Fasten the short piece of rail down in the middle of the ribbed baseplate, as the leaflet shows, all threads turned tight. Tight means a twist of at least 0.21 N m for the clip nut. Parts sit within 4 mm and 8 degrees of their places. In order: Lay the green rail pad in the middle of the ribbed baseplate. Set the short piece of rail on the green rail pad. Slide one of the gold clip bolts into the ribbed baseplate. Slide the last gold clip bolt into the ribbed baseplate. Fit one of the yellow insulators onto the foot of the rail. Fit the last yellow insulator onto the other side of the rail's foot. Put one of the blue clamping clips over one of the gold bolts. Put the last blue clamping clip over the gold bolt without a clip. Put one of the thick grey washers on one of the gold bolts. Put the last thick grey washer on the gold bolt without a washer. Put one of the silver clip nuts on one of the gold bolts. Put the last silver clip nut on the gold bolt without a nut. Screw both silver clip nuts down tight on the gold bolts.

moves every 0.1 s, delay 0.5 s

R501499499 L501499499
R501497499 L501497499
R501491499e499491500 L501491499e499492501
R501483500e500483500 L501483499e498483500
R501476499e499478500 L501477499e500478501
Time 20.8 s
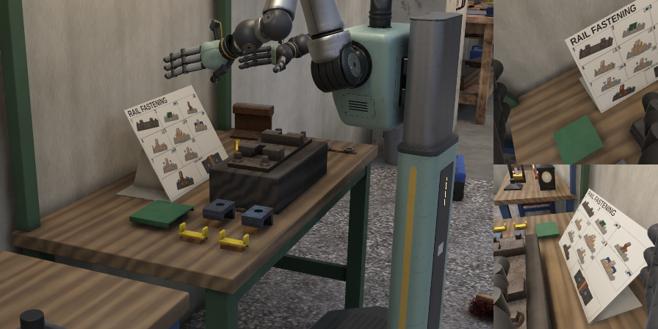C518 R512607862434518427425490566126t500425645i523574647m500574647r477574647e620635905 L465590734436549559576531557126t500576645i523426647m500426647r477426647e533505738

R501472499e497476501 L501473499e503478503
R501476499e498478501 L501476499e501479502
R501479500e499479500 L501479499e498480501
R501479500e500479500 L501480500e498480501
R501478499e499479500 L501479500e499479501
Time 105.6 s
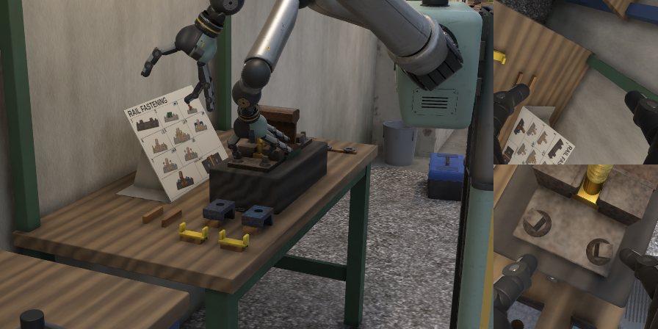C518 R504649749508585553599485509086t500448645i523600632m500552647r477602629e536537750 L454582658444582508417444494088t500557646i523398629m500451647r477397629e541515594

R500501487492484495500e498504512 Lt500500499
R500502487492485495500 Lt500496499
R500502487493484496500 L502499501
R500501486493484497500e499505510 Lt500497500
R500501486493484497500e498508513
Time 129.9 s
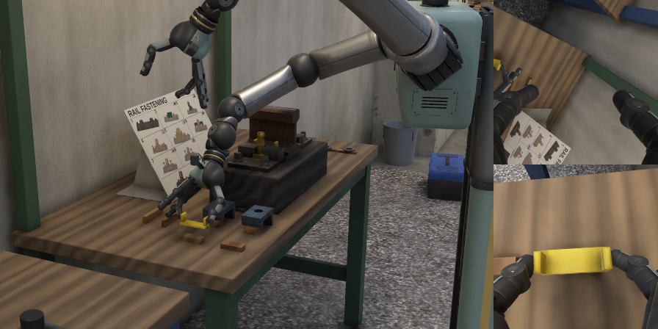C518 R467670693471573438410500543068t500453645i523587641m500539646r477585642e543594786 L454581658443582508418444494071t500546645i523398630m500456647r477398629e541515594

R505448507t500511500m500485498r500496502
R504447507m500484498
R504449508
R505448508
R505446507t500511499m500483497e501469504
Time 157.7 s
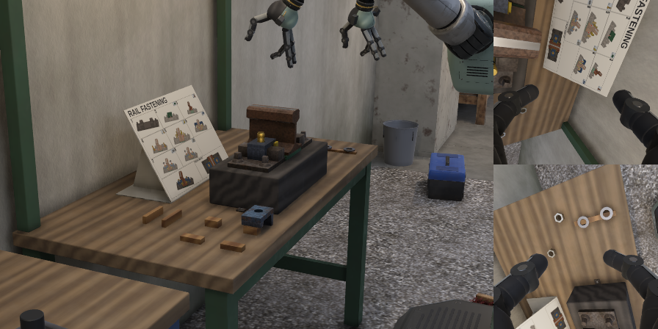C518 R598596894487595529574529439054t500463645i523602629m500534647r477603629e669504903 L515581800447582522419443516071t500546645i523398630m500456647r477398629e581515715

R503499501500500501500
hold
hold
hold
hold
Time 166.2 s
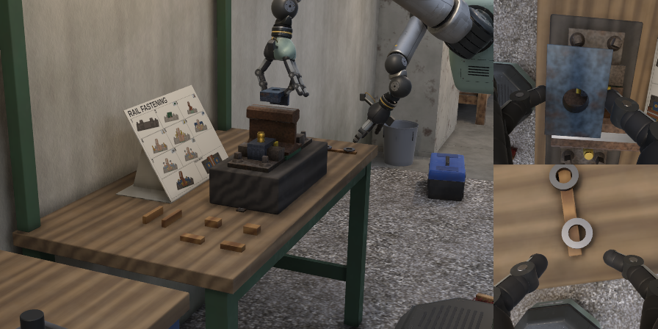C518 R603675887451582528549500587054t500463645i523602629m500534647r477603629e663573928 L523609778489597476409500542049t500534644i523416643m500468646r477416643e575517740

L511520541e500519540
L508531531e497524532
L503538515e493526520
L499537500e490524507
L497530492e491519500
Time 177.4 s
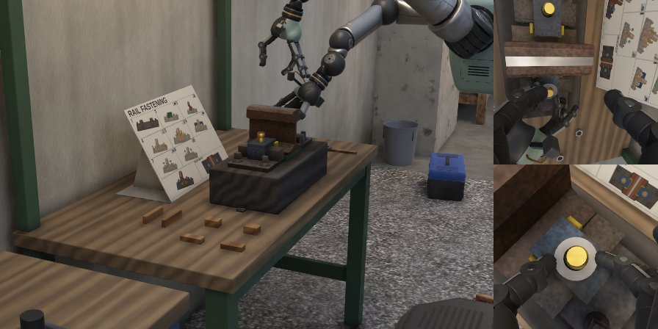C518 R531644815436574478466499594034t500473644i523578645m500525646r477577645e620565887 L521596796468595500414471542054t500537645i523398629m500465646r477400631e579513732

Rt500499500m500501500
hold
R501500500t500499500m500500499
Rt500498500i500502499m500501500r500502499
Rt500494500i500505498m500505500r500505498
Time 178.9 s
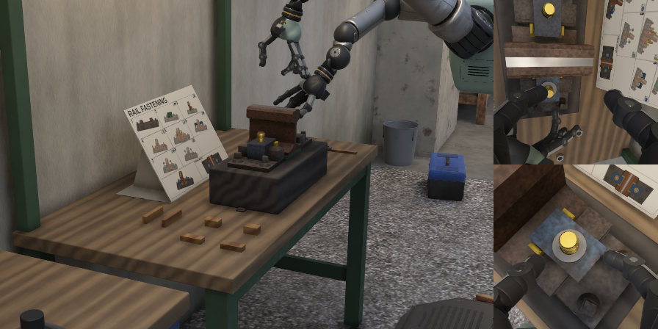C518 R540637825438576480469500595055t500462644i523599632m500535646r477600631e625559896 L521596796468595501414471542054t500537645i523398629m500465646r477400631e579513732

R524515545501506490500e517497517
R524514545501507491500
R524515545501507491500
R523514543502506491500
R523515544502506491500
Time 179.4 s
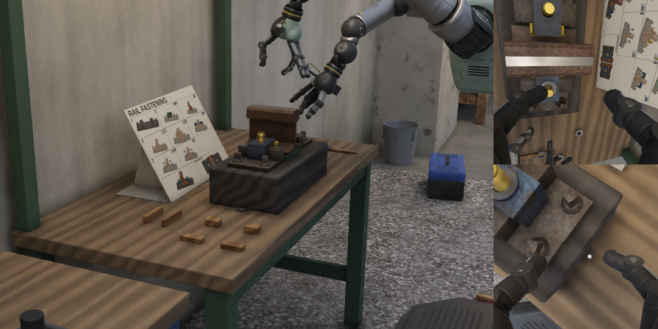C518 R553644849449585485478504597054t500463644i523602629m500535646r477600632e637558910 L521596796468595500414471542054t500537645i523398629m500465646r477400631e579513732

R523515545502507491500
R523515544502507491500
R522515543502506492500
R522518542502506493500
R518523538502505493500
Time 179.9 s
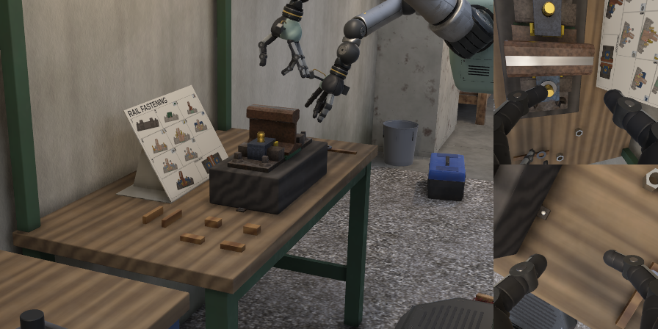C518 R566653874463593493491504600054t500463644i523602629m500535646r477600632e647559919 L521596796468595500414471542054t500537645i523398629m500465646r477400631e579513732

R514526532502504494500
R507526520502504496500
R500522508501502498500
R499513501501501499500
R500503499
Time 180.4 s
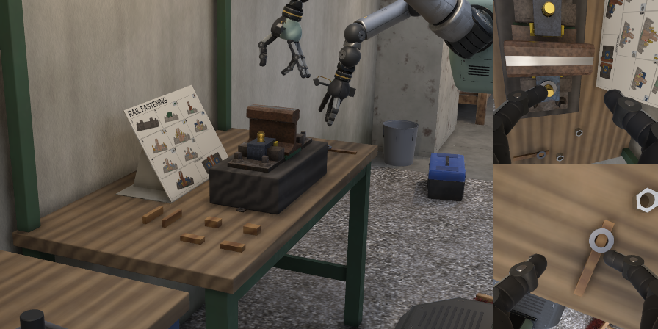C518 R577663895475597499502502600054t500463644i523602629m500535646r477600631e655561925 L521596796468595500414471542054t500537645i523398629m500465646r477400631e579513732

R501499499
R501499500500500500500
R501499500
R501500499e496498498
R499508498
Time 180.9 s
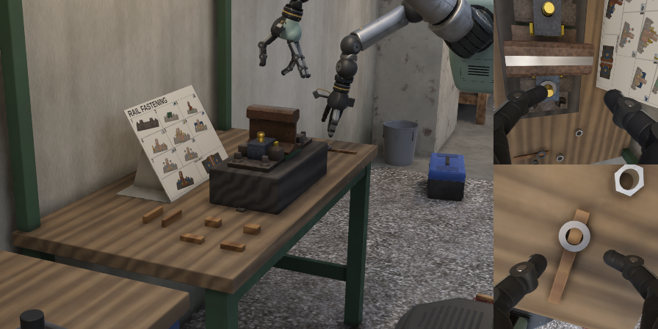C518 R578672901479598501506500600054t500463644i523602629m500535646r477600631e654566924 L521596796468595500414471542054t500537645i523398629m500465646r477400631e579513732

R497516498
R497520499
R497521499
R497520499
R497517499
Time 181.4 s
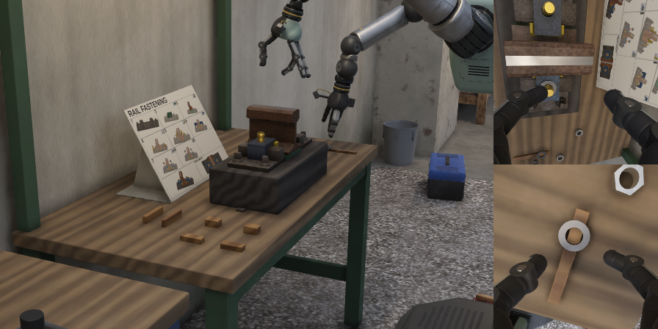C518 R578674901479598501506500600054t500463644i523602629m500535646r477600631e653566923 L521596796468595500414471542054t500537645i523398629m500465646r477400631e579513732

R498512500
R499506500
R501503499
hold
hold
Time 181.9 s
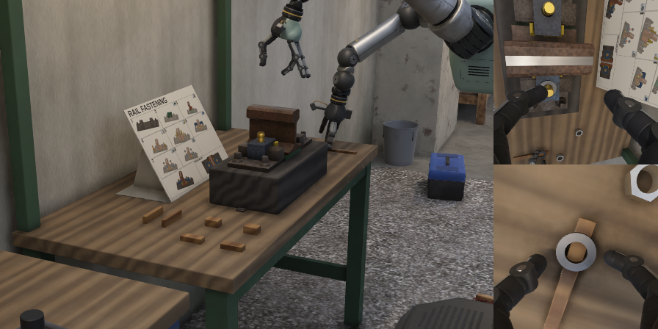C518 R575686900480598501506500600054t500463644i523602629m500535646r477600631e649573920 L521596796468595500414471542054t500537645i523398629m500465646r477400631e579513732

Rm500500501
R501500500t500501501m500499501r500503498
R501499500t500505501m500495501
R501498499t500508500m500492500
R501498499t500510500m500495500
Rt500505500m500495500
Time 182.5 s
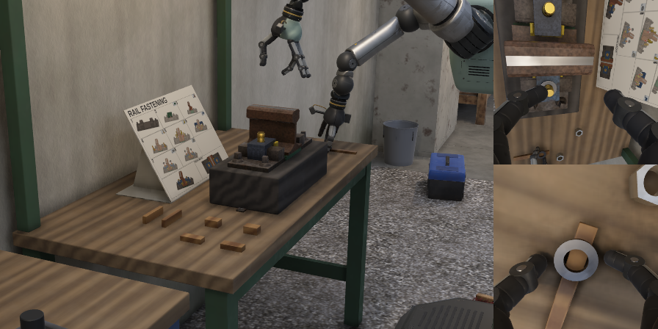C518 R575687900479598502506500600055t500463644i523602629m500535646r477600631e648574920 L521596796468595500414471542054t500537645i523398629m500465646r477400631e579513732

Rt500505500m500495500
Rt500503499m500493499r500499501
Rt500502500m500499500r500501500
R501497500t500505499m500494499r500499501
R501490500t500510497i500495504m500485495r500496504
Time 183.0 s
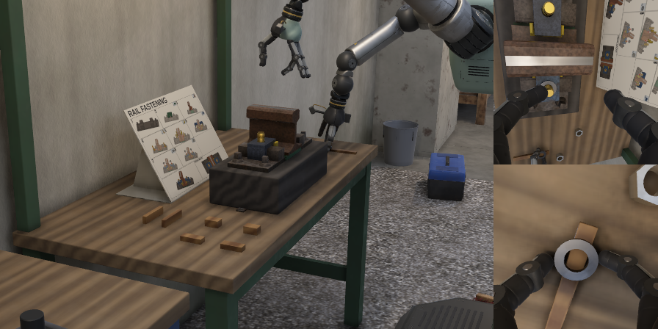C518 R575687900479598501506500600040t500471645i523602629m500529647r477602629e648574920 L521596796468595500414471542054t500537645i523398629m500465646r477400631e579513732

R501482499t500515495i500494505m500477492r500493506
R501471496500499500500t500513496i500494505m500480493r500492506
R502460493500497500500i500494505m500482495r500493505
R503455487500494500500t500511497i500494505m500483495r500494505
R504453482500492500500i500493505r500493504
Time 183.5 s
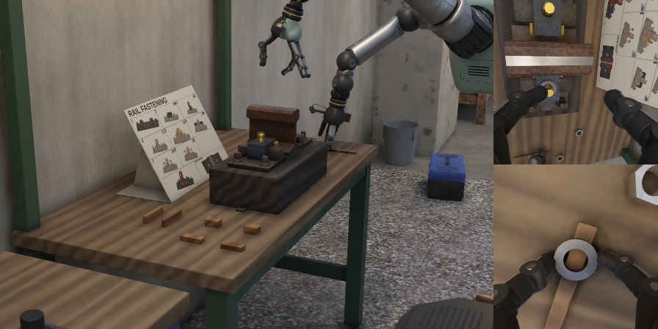C518 R575685900479598501506500600035t500473645i523602630m500526647r477601631e649573920 L521596796468595500414471542054t500537645i523398629m500465646r477400631e579513732

R504452478500490500500i500493504m500484495r500493504
R504453476500490499500t500510497i500495503r500494504
R505455474500489499500i500494503r500493504
R505456473500489500500t500510498i500493504m500485496e498473494
R505455472500488500500r500497501
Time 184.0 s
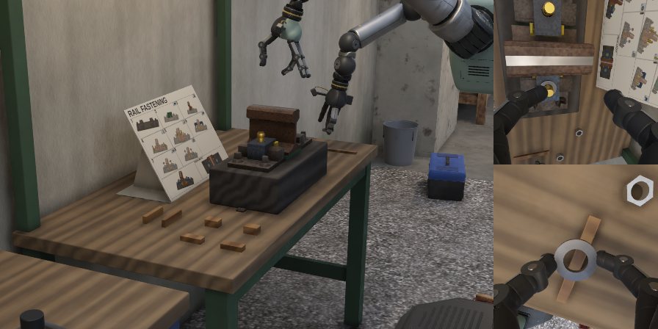C518 R576664895479598500498500600034t500474644i523592638m500525646r477591638e652561923 L521596796468595500414471542054t500537645i523398629m500465646r477400631e579513732

R505456473500488499500i500494503r500498501
R505455473500489499500r500498501
R504456473500489500500t500509498m500486496r500497501
R504455473500489500500t500508498i500498501m500487497
R505455473500490500500t500507498m500488497e498469485
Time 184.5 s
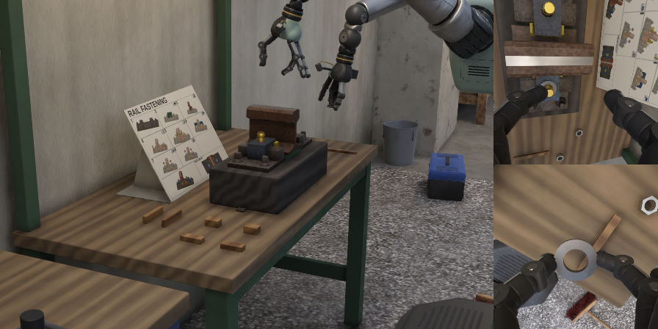C518 R578639881479598495477500597034t500473645i523583643m500525646r477581644e653547921 L521596796468595500414471542054t500537645i523398629m500465646r477400631e579513732

R505458474500491500500m500489497r500499500e500465483
R505462477500492499500t500506498m500490497e500472484
R504470482500494499500e499483488
R503479487499496500500r500501500e499490492
R502488493499498500500t500507498m500489497
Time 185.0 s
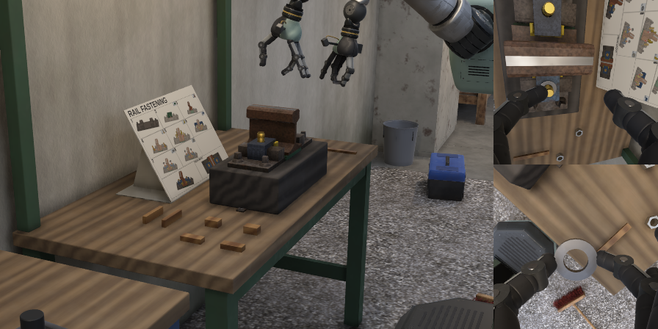C518 R580615866481598492458500591034t500473645i523578645m500525647r477578645e652532915 L521596796468595500414471542054t500537645i523398629m500465646r477400631e579513732

Rt500508498m500488497
R501499500t500509498m500487497r500499500
hold
hold
Rt500508498m500488496
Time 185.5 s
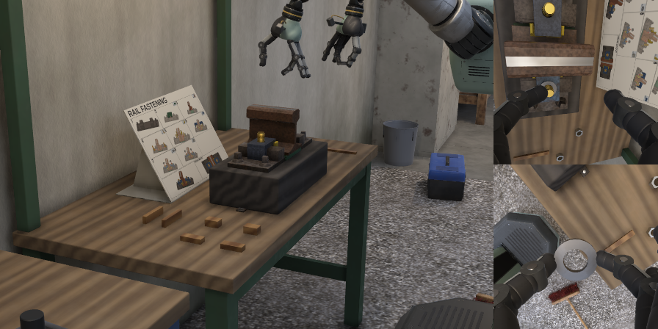C518 R581601857482598489449500586035t500473645i523578645m500525646r477578645e653522910 L521596796468595500414471542054t500537645i523398629m500465646r477400631e579513732

Rt500507499m500489497
R501500499t500506498m500490497
hold
Rt500506498m500491497r500501500
Ri500501499
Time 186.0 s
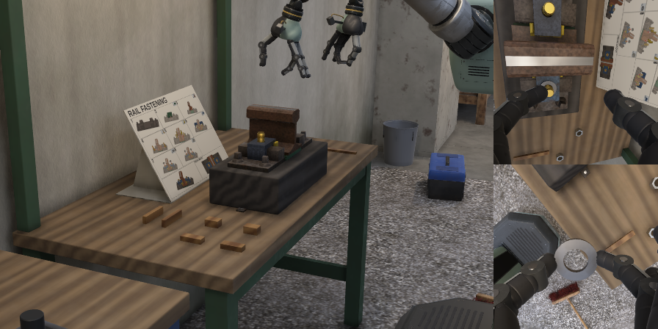C518 R581601857482598489449500586034t500474645i523578645m500525647r477577645e653522910 L521596796468595500414471542054t500537645i523398629m500465646r477400631e579513732

Rt500507498m500489497
Rt500510498m500486496 B502502500
Rt500511497m500484495 B506508500
Ri500499500 B513516500
Rt500510497r500499500 B520525500
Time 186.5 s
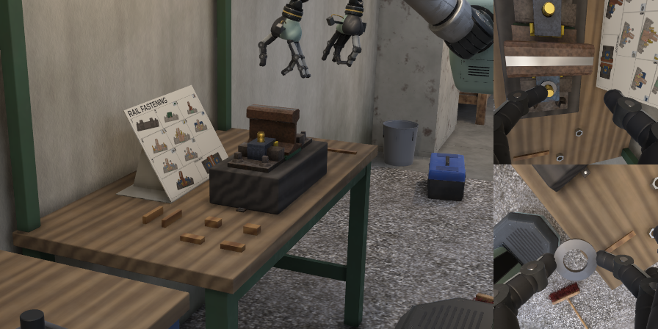C518 R581601857482598489449500586035t500473645i523578645m500525646r477578645e653522910 L521596796468595500414471542054t500537645i523398629m500465646r477400631e579513732

Rt500509498m500485496 B526533500
B531540500
Rm500486496 B536546500
B539549500
R501499499t500509498m500487497 B540550500
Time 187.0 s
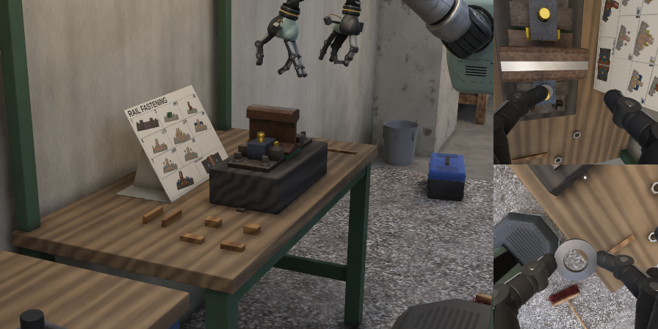C518 R575601854482598489449500586034t500474645i523578645m500525646r477578645e645523906 L515595793468595500414471542054t500537645i523398629m500465646r477400631e572513728

Rt500508498m500488497 B540550500
B541551500
Rt500507498m500488497 B539550501
Rm500489497 B537547501
B532540500
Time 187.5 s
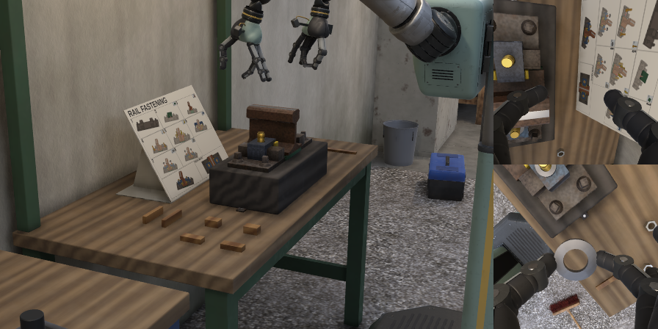C518 R545601839482598489449500586034t500473645i523577645m500525646r477577645e617522892 L485596778468595500414471542054t500537645i523398629m500465646r477400631e544513714

B528534500
L505497502500500501500 B521527500
B515520500
B509512500
hold
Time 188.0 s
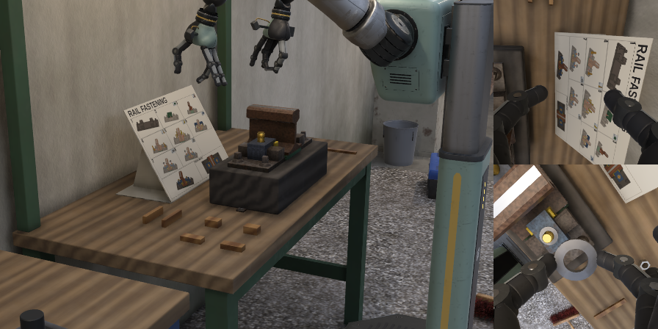C518 R513601822483598489449500586034t500473645i523577645m500525646r477577645e587522877 L453597762469595501414471542054t500537645i523398629m500465646r477400631e514513699

hold
hold
hold
hold
hold
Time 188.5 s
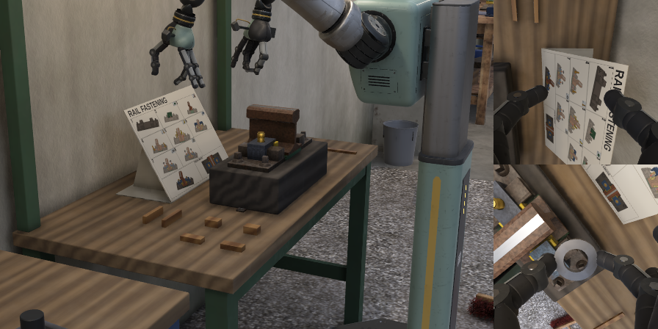C518 R505601818483598489449500586034t500473645i523577645m500525646r477577645e577522872 L445596757468595501414471542054t500537645i523398629m500465646r477400631e503513693

hold
hold
hold
R503504490500497500500
R503510479500494500500
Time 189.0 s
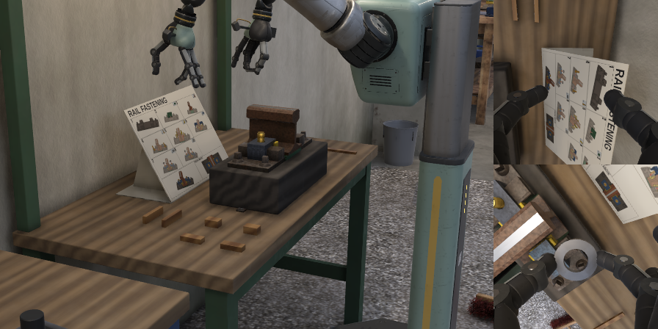C518 R505601819482598489449500586034t500473645i523577645m500525646r477577645e576522872 L445596758468595501414471542054t500537645i523398629m500465646r477400631e503513693

R504515470500491500500
R505517464500488500500
R505519460500486501500
R506520458500484501500
R506520459499484500500
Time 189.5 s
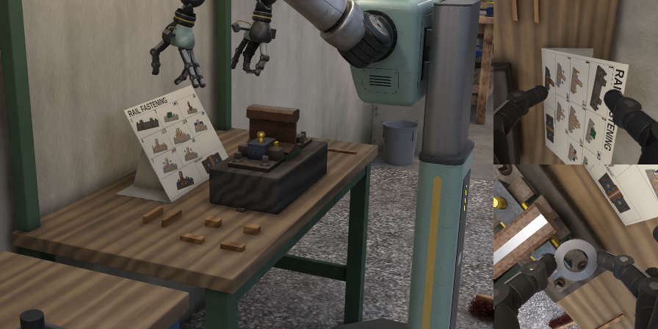C518 R506603815483598488445500583034t500473645i523577645m500525646r477577645e574523870 L445596758468595501414470542054t500537645i523398629m500465646r477400631e503513693

R506521459499484500500
R506523460500484500500
R507525462500485500500
R507529469499487501500
R507530478499490501500
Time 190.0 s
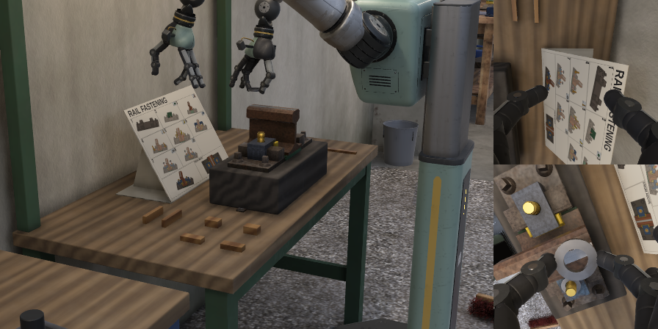C518 R508614793487598484425500566034t500473645i523577645m500525646r477577645e562527861 L445596758468595501414471542054t500537645i523398629m500465646r477400631e503513693

R507526491499494500500
R505520501e496510500
R504511504
hold
hold
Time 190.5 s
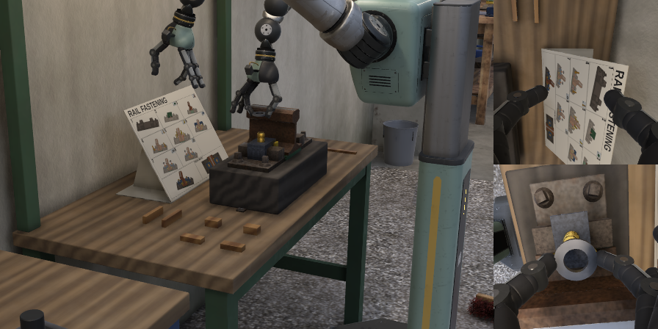C518 R510630774491598482410500544034t500473645i523577645m500525646r477577645e550535850 L445596758468595501414471542054t500537645i523398629m500465646r477400631e503513693

hold
hold
hold
R501499501
hold
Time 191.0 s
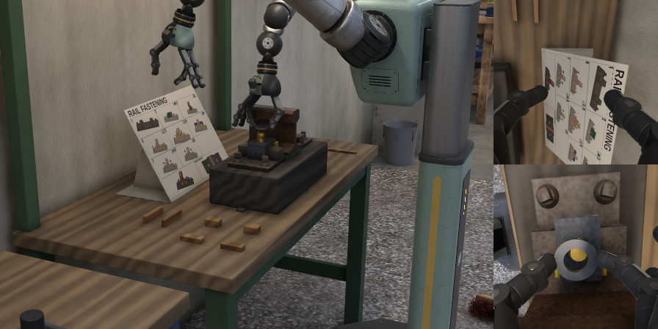C518 R512635775491598481410500543034t500473645i523577645m500525646r477577645e549537850 L445596758468595501414471542054t500537645i523398629m500465646r477400631e503513693

R501499501
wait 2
R501500500500501501500
R500502500500501502500
R501504500
R501506501
R502507501
R501507500
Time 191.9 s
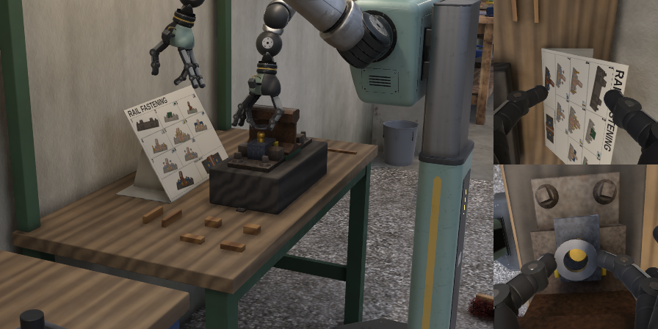C518 R511635775491598481410500543034t500473645i523577645m500525646r477577645e549537850 L445596758468595501414471542054t500537645i523398629m500465646r477400631e503513693

R501509500
R502511500
R502509500
R501506500
R501503501
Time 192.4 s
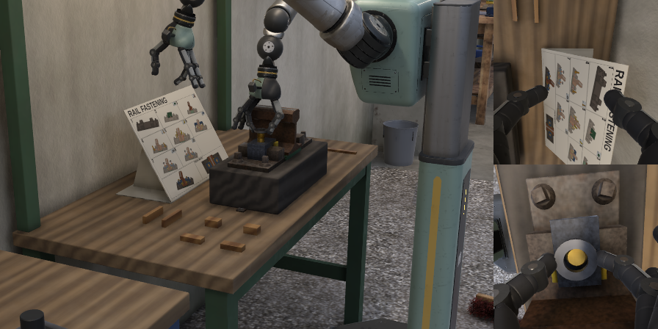C518 R511639775490598481410499543034t500473645i523577645m500525646r477577645e549539850 L445596758468595501414471542054t500537645i523398629m500465646r477400631e503513693

hold
hold
hold
Rt500503499m500495499
R502499500499501500500t500500501m500499500
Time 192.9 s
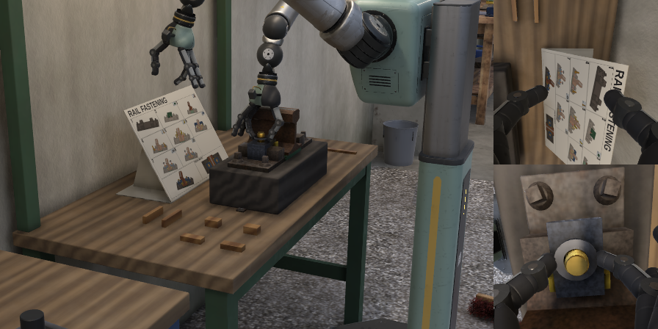C518 R511644775490598481410499543034t500473645i523577645m500525646r477577645e547542850 L445596758468595501414471542054t500537645i523398629m500465646r477400631e503513693

Rt500499500m500501500
hold
Rt500499500m500501500
Rt500498500i500502499m500501500r500502499
R501499501t500495500i500505498m500505500r500505498
R501497501t500492500i500514493m500508500r500512494
R502488502i500515492r500514492
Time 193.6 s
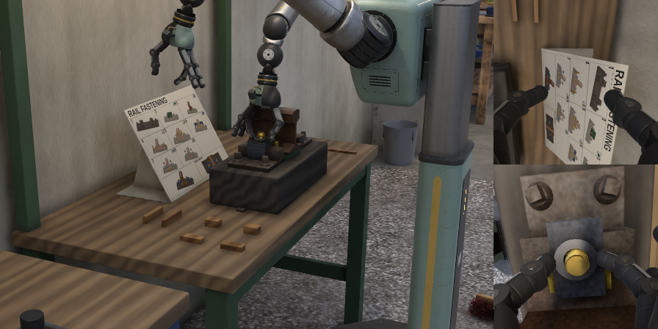C518 R511644775489597480410499544037t500472645i523577645m500527647r477577645e548542850 L445596758468595501414471542054t500537645i523398629m500465646r477400631e503513693

R503477504i500513492m500504500r500513492
R503464508501502500500i500512491r500512492
R504456513501506499500i500510493r500509493
R505452518501510498500r500508494
R505454524501513497500t500502500i500504497m500498500
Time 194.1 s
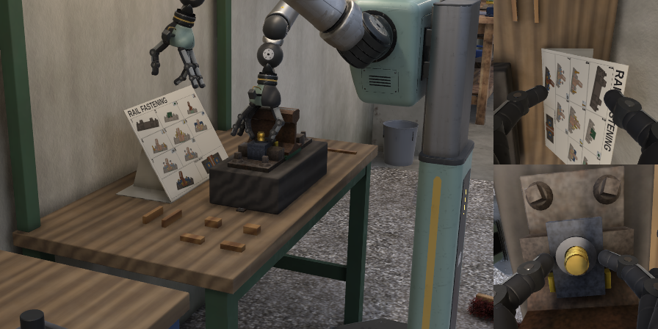C518 R511643775490597480410499544048t500467645i523586641m500532647r477585642e548541851 L445596758468595501414471542054t500537645i523398629m500465646r477400631e503513693

R505460533501515497500t500501500m500499500
R506468541501516497500t500506499i500499501m500492499r500499501
R507478547501517497500t500502500i500499500m500498500r500500499
R509487551501518497500t500502500i500500499m500497500
R509494552502518498500t500508499i500498501m500489498r500499501e529499525
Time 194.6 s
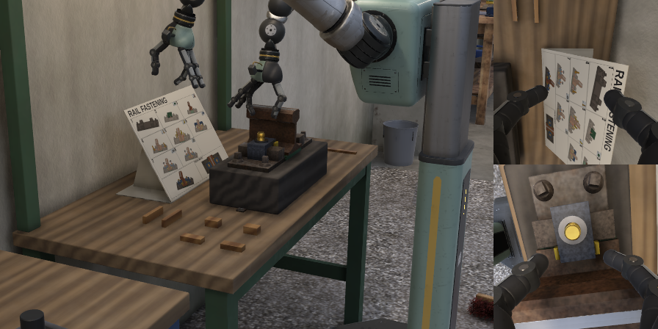C518 R513621782489598482416500554053t500464645i523601630m500534647r477601631e558528857 L445596758468595501414471542054t500537645i523398629m500465646r477400631e503513693

R508497552502518498500t500501500i500502499m500499500r500504496e528500523
R508499550502518498500i500501500r500504496e527497518
R508499548502518498500i500501499m500505501r500503497e527494514
R508499547501518498500e525498513
R508499546501518498500e524498511
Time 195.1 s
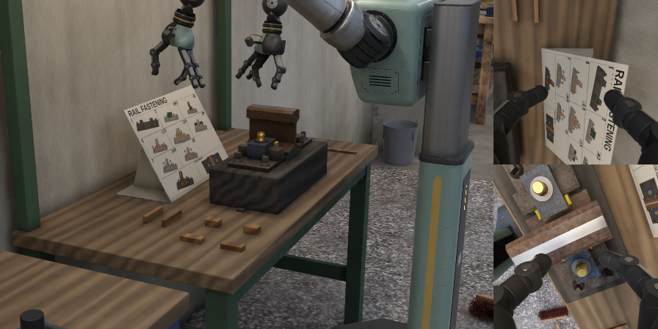C518 R516608806489599487437503578045t500467645i523601630m500530647r477600632e574524871 L445596758468595501414471542054t500537645i523398629m500465646r477400631e503513693

R508500547502519499500i500504497e523496509
R507499547502519499500i500504496e521500509
R507499546502518499500e518504510
R508500547502518500500i500504497e517507510
R507501546502518500500i500502498e515507509
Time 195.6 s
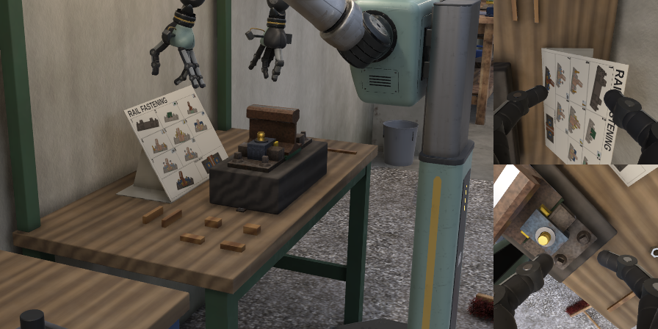C518 R521608836490599493471504596043t500469645i523599632m500529647r477600632e590523880 L445596758468595501414471542054t500537645i523398629m500465646r477400631e503513693

R507504545502518500500i500504497
R507510543502518500500i500501499
R507518541502518500500
R506528536502519501500
R505536531501519501500i500502498
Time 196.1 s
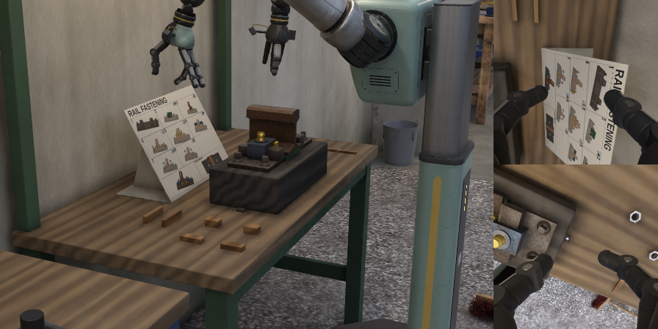C518 R524608860489599499502502600043t500469645i523601631m500529647r477600632e601525886 L445596758468595501414471542054t500537645i523398629m500465646r477400631e503513693

R504543523501518501500
R503547516502518501500
R503550512502518502500
R502550510502517502500
R502551509501517502500e490532505
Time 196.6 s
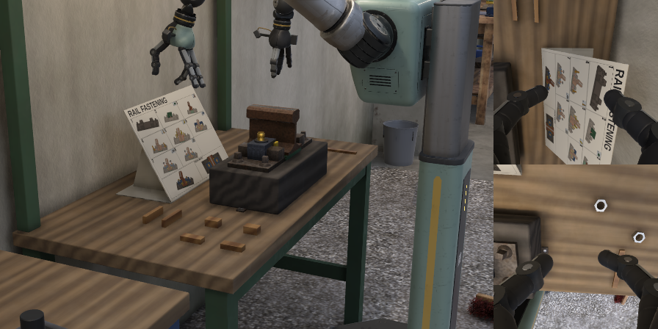C518 R528619882490599505537500593043t500469645i523600631m500529647r477600632e606534891 L445596758468595501414471542054t500537645i523398629m500465646r477400631e503513693

R501550508501516503500e493536505
R501549508501515503500
R500543508501512502500
R500534505501508501500
R499525502501505501500
